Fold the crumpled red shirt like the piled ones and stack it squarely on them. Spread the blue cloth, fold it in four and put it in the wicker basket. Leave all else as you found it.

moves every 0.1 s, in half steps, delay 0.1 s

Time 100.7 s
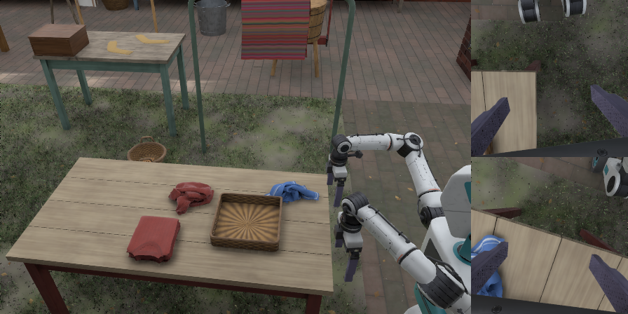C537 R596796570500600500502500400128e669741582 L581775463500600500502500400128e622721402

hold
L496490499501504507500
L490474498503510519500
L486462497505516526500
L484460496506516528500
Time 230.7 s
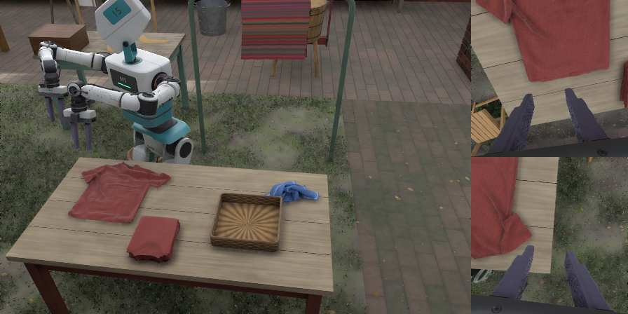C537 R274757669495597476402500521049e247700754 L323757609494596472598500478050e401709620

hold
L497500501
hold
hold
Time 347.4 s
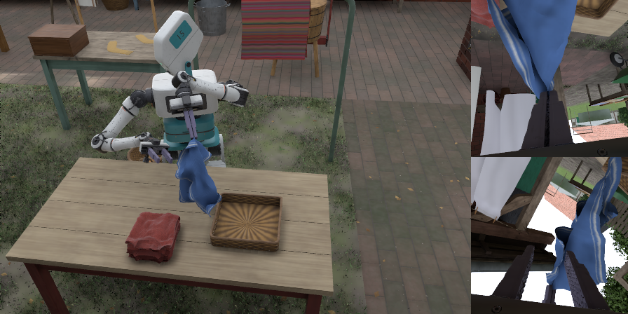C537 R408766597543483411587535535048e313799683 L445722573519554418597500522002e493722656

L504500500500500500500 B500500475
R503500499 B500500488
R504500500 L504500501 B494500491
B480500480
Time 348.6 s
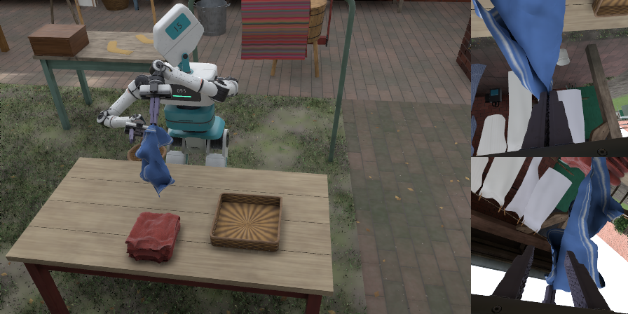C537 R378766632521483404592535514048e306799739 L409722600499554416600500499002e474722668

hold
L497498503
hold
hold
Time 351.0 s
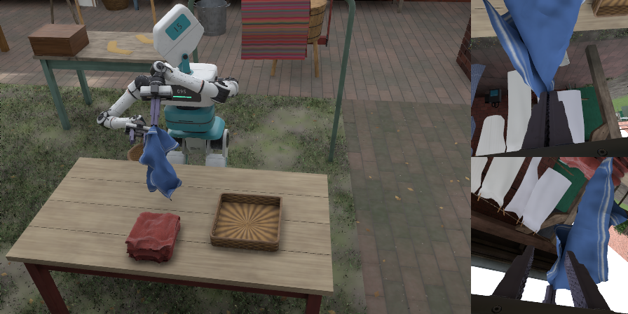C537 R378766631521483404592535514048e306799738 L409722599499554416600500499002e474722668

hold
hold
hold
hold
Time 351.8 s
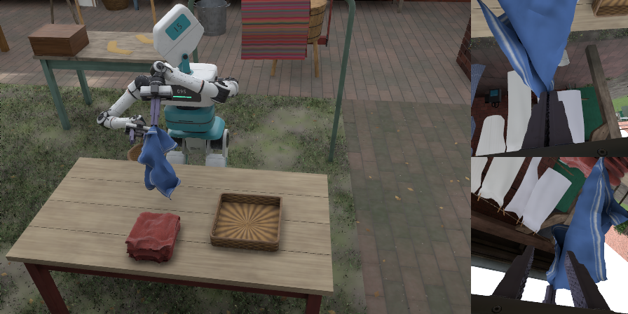C537 R378766631521483404592535514048e306799738 L409722599499554416600500499002e474722668

hold
hold
hold
hold
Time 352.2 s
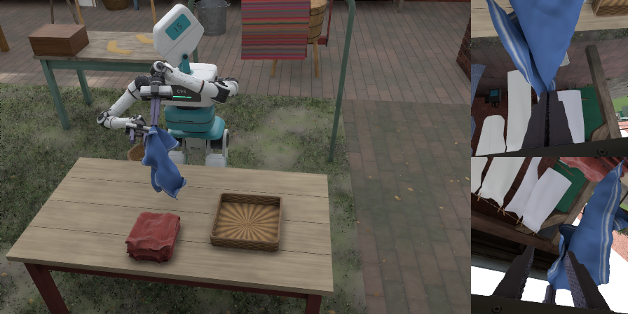C537 R378766631521483404592535514048e306799738 L409722599499554416600500499002e474722668

hold
hold
hold
hold
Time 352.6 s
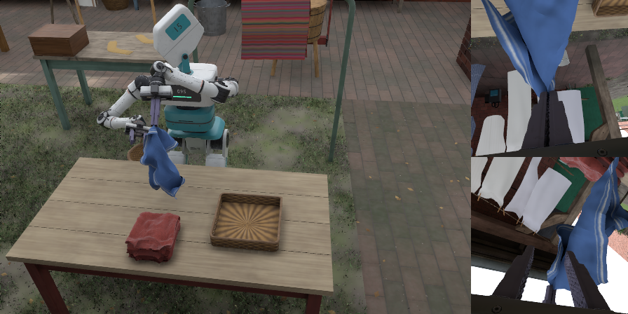C537 R378766631521483404592535514048e306799738 L409722599499554416600500499002e474722668

hold
hold
hold
hold
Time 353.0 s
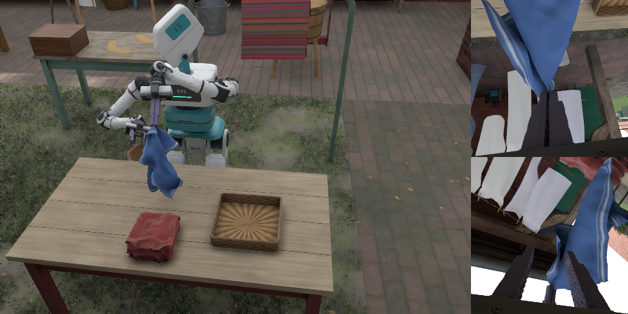C537 R378766631521483404592535514048e306799738 L409722599499554416600500499002e474722668

hold
hold
hold
hold
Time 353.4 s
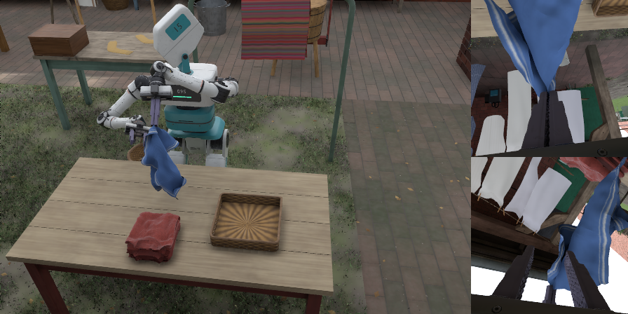C537 R378766631521483404592535514048e306799738 L409722599499554416600500499002e474722668

hold
hold
hold
hold
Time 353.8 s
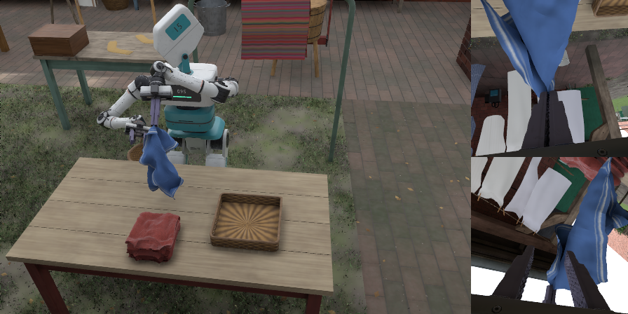C537 R378766631521483404592535514048e306799738 L409722599499554416600500499002e474722668

hold
hold
hold
hold
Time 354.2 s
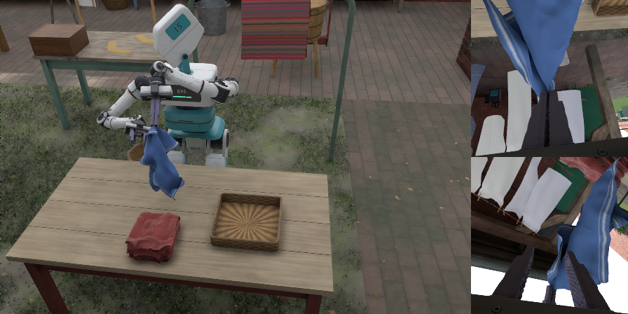C537 R378766631521483404592535514048e306799738 L409722599499554416600500499002e474722668

hold
hold
hold
hold
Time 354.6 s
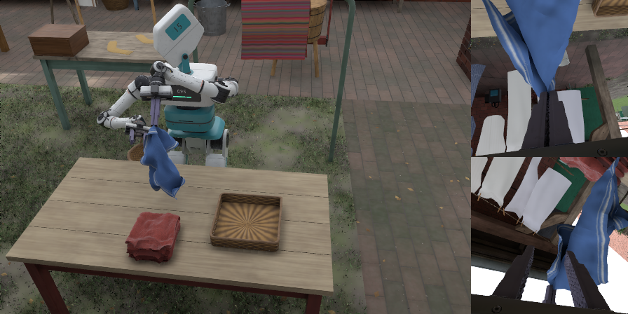C537 R378766631521483404592535514048e306799738 L409722599499554416600500499002e474722668

hold
hold
hold
hold
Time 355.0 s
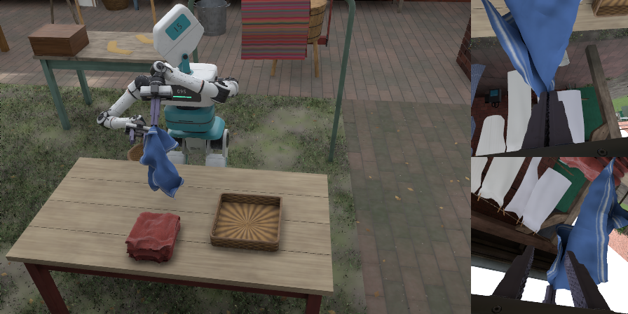C537 R378766631521483404592535514048e306799738 L409722599499554416600500499002e474722668

hold
hold
hold
hold
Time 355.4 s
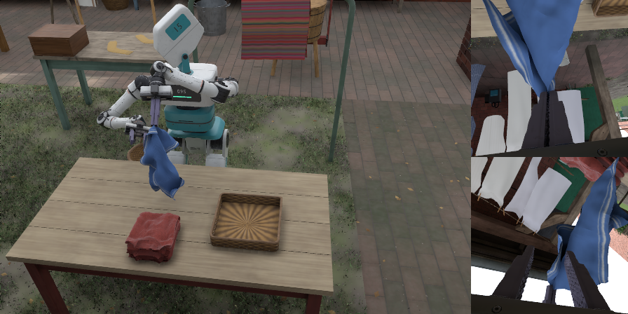C537 R378766631521483404592535514048e306799738 L409722599499554416600500499002e474722668

hold
hold
hold
hold
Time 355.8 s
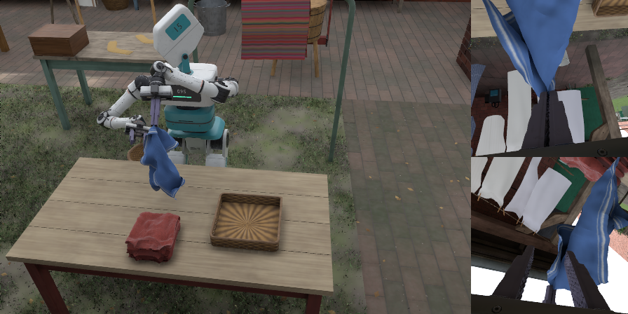C537 R378766631521483404592535514048e306799738 L409722599499554416600500499002e474722668

hold
hold
hold
hold
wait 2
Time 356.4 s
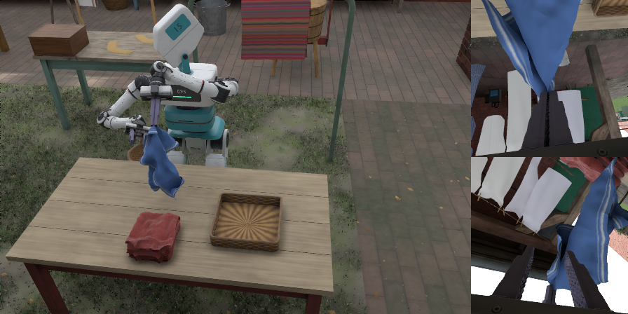C537 R378766631521483404592535514048e306799738 L409722599499554416600500499002e474722668

hold
hold
hold
hold
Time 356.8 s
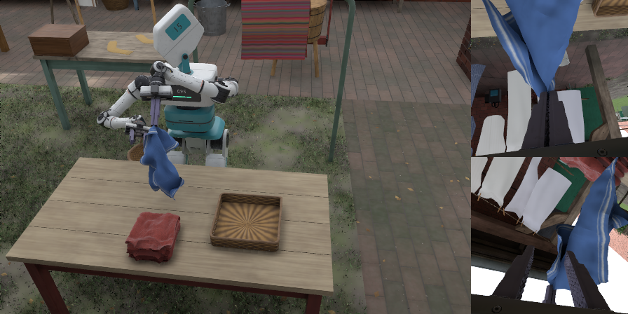C537 R378766631521483404592535514048e306799738 L409722599499554416600500499002e474722668

R509498488
R518496477500500500496
R523494470
R523492468500500500494
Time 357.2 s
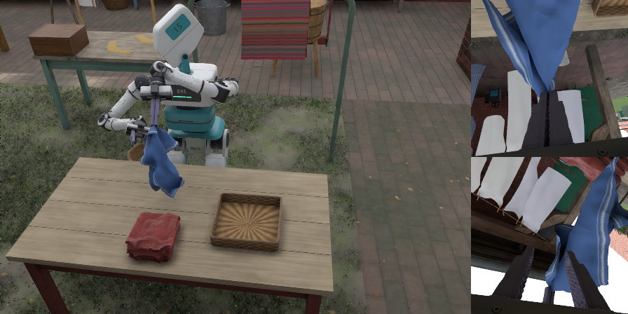C537 R382765626521483404593535514048e309801733 L409722599499554416600500499002e474722668

R521492470
R517496474
R510498487
hold
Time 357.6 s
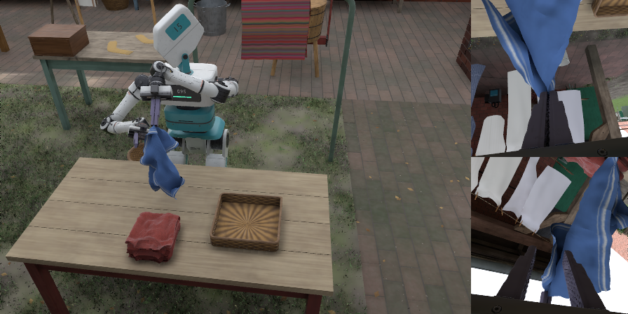C537 R385764621521483404593535514042e313802727 L409722599499554416600500499002e474722668

hold
hold
hold
hold
R504498489
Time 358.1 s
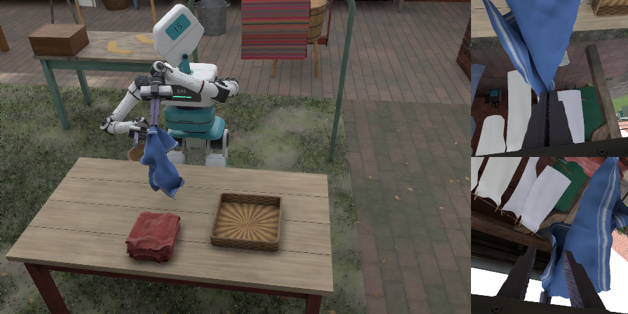C537 R385764622521483404593535514042e313802727 L409722599499554416600500499002e474722668

R508496475500500500497
R510492465
R511490461
R513492462
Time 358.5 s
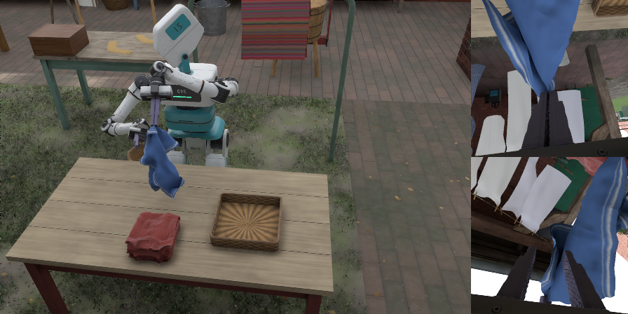C537 R387762613521483404593535514039e317801721 L409722599499554416600500499002e474722668

R511492461500500500497e515488467
R510492465
R509494473
R504498484
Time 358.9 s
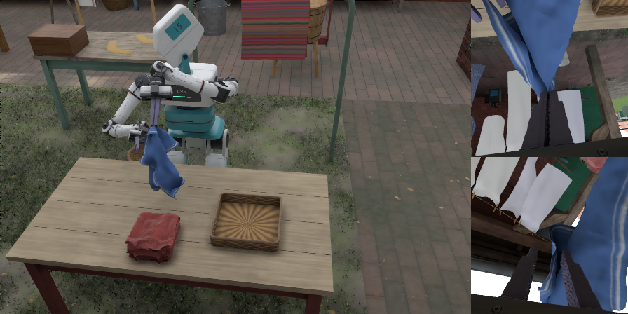C537 R389761607521483404593535514036e320800715 L409722599499554416600500499002e474722668

hold
hold
R499500502500500500482
hold
R500500500
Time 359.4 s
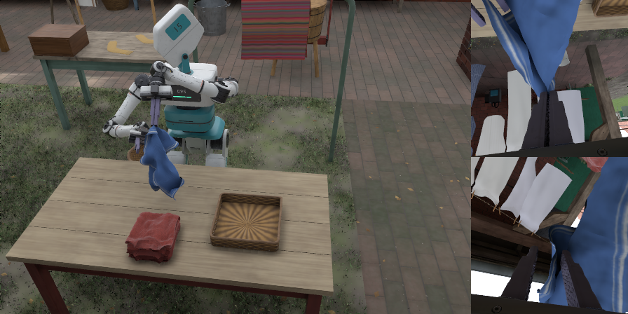C537 R389761607521483404593535514021e320799715 L409722599499554416600500499002e474722668

hold
R500500500500500500482
hold
hold
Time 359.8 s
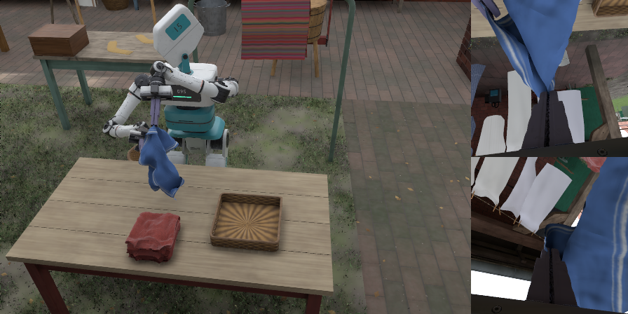C537 R389761606521483404593535514002e320799715 L409722599499554416600500499002e474722668

hold
hold
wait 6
R497492501502498505500 L508502501500504500500
R492484503506498511500 L517506500497506501500
